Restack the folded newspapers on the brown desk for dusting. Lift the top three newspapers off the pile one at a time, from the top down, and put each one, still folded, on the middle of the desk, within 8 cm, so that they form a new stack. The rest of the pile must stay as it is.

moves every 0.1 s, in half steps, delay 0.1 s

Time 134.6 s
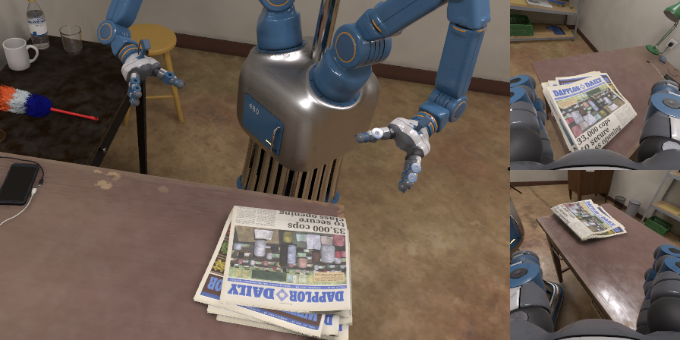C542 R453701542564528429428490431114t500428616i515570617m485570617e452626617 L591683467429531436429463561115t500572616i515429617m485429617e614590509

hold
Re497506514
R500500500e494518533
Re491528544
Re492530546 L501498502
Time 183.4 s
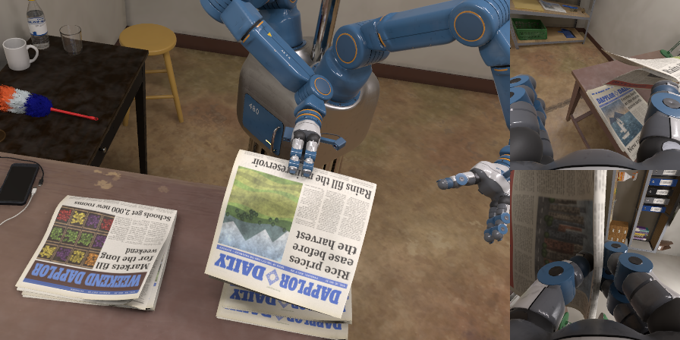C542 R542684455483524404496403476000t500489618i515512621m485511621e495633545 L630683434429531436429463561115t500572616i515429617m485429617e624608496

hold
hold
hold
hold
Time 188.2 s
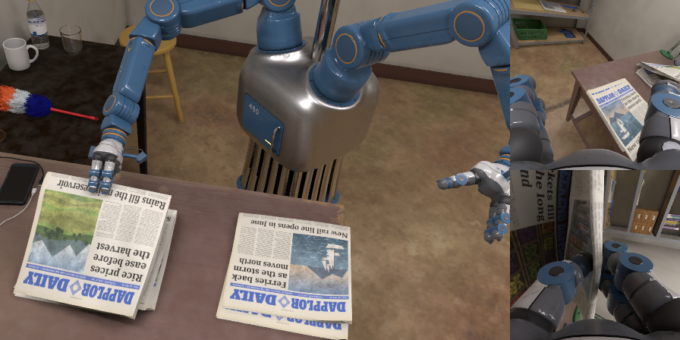C542 R430726471494537407497407463000t500489618i515512621m485511621e452673589 L630683434429531436429463561115t500572616i515429617m485429617e624608496

R501558538521500498500
R501554531521500498500
R502558528522500500500
R503558522522500500500
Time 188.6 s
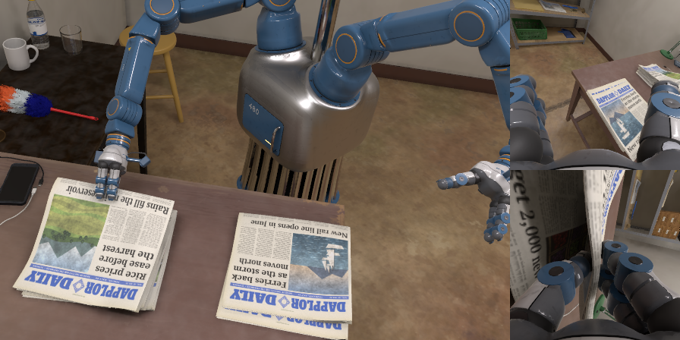C542 R430739479494551414496414449000t500489618i515512621m485511621e451670590 L630683434429531436429463561115t500572616i515429617m485429617e624608496

R503556515521500498500
R500534507513500498500
hold
hold
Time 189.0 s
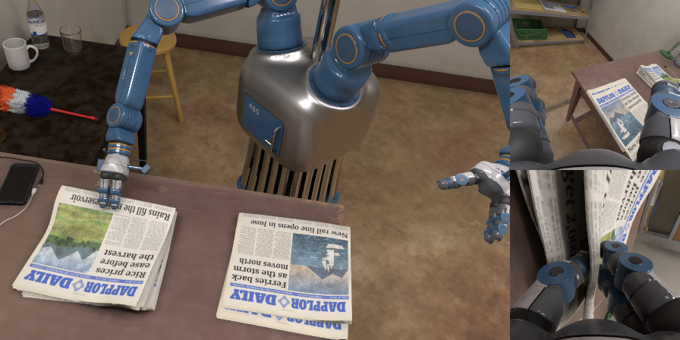C542 R430748482495561421495421439000t500489618i515512621m485511621e453667582 L630683434429531436429463560115t500572616i515429617m485429617e624608496

R501500502503500501500
R501500502
hold
hold
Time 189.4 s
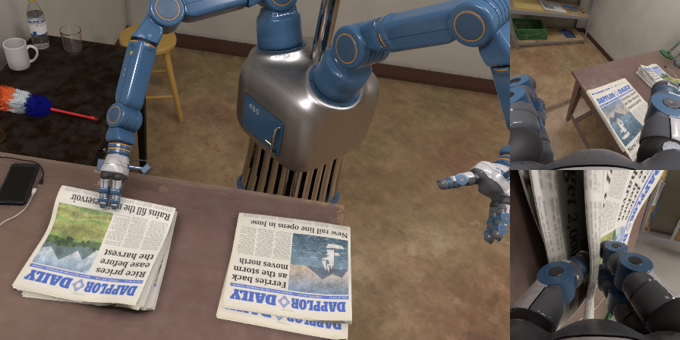C542 R430748482495562421495421438000t500489618i515512621m485511621e454666581 L630683434429531436429463561115t500572616i515429617m485429617e624608496

R499490496500498500500m500488494e502494499
R501482490t500512492i500490495m500490495
R500482493t500501496i500498496m500499497
R501486502t500499498i500500499m500499498
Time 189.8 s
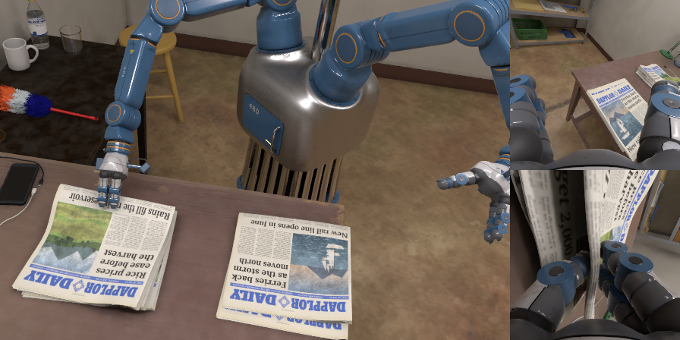C542 R430746481495562421496421439000t500489618i515512621m485511621e454665581 L630683434429531436429463561115t500572616i515429617m485429617e625608496

R501490516t500493498i500505496m500504495
R502494528t500497499i500502498m500503497
R502494532t500492498i501509498m500509496
R502492535t500496499i500502499m500504500
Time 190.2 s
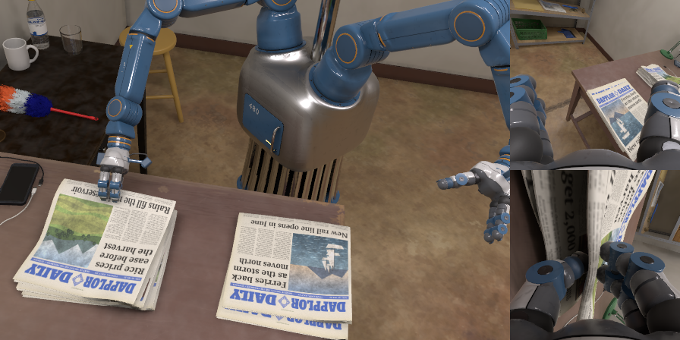C542 R431744485495562421496421438007t500484616i515514618m485513617e452663584 L630683434429531436429463561115t500572616i515429617m485429617e625608496

R502488542t500491498i500506499m500508500
R503476544t500495500i500503500m500504502
R501450531501500502500t500493500i500508500m500509501
R500424514503500501500t500497501i500505500m500505501
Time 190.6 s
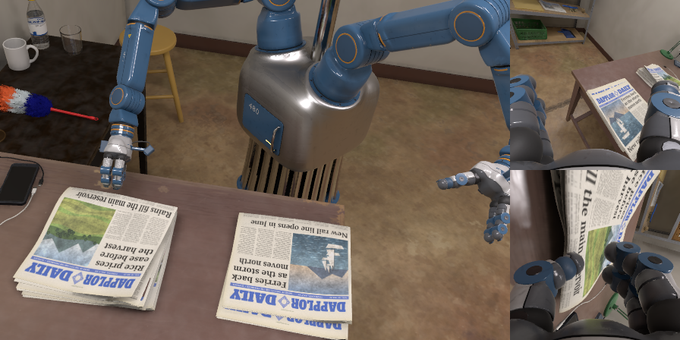C542 R431740494495562422496421438020t500476615i515519617m485520617e448661595 L630683434429531436429463561115t500572616i515429617m485429617e625608496

R502412506504498499500t500493501i500510500m500509500
R502416503504498499500t500489501i500513500m500513500
R501448502504500499500
Ri500508500
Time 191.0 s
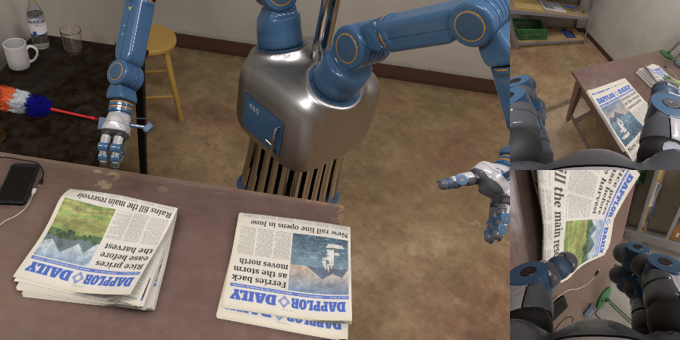C542 R431722495495564423497423436039t500468616i515529617m485530617e450641596 L630683434429531436429463561115t500572616i515429617m485429617e625608496

hold
R500500500
hold
hold
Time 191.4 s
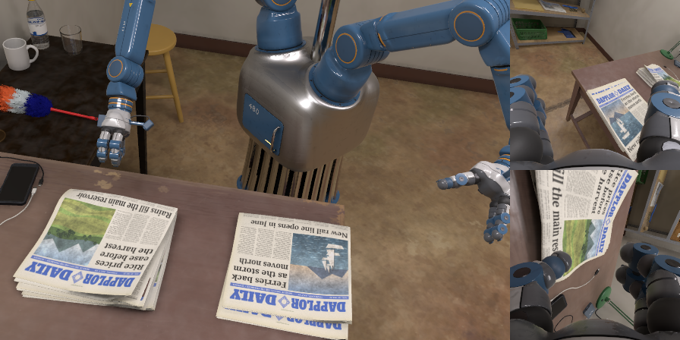C542 R431722495495565424496424436049t500464616i515535617m485535617e451638594 L630683434429531436429463561115t500572616i515429617m485429617e625608496

hold
hold
hold
hold
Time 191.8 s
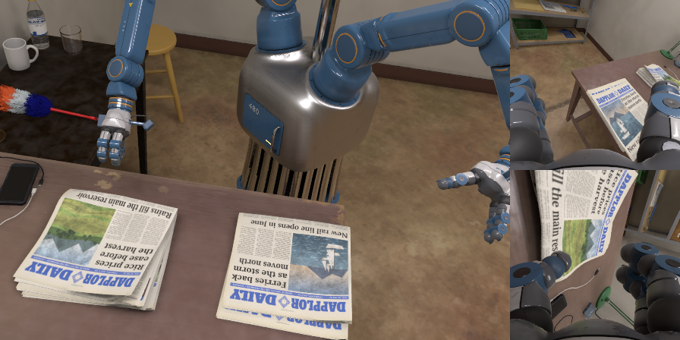C542 R431722495495565424496424436049t500463616i515535617m485536618e451638594 L630683434429531436429463561115t500572616i515429617m485429617e625608496

hold
hold
hold
hold
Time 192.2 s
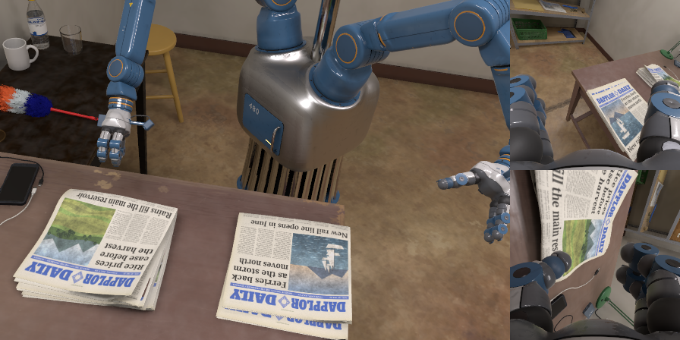C542 R431722495495565424496424436049t500463616i515535617m485536618e451638594 L630683434429531436429463561115t500572616i515429617m485429617e625608496

done
